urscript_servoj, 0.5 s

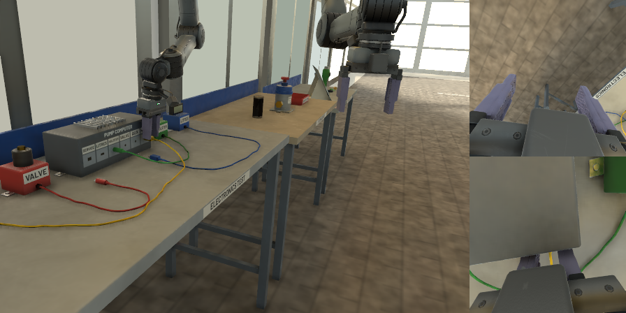R joints -30 -4 6 109 29 -79 79, 219 -320 61, -4 -8 -100, -91 41 1, 30. L joints 33 -2 4 70 -16 -104 14, 607 231 257, 0 0 -100, 0 -100 0, 94. Torso joints 685. Base. Camera 1411 -63 404, -95 2 -32, 0 100 5
servoj([-0.5283, -0.0765, 0.1095, 1.9039, 0.4994, -1.3781, 1.3746]) # right
rq_move(174) # right
servoj([0.5786, -0.0359, 0.0654, 1.2281, -0.2786, -1.8133, 0.2357]) # left
rq_move(0) # left
set_torso([0.685])
set_base([0.000, 0.000, 0.0000])

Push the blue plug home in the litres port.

servoj([-0.3797, 0.0558, -0.0603, 1.8427, 0.6394, -1.4965, 1.5315]) # right
servoj([0.5772, -0.0363, 0.0654, 1.2296, -0.2786, -1.8138, 0.2359]) # left
set_base([0.000, 0.000, -0.0001])
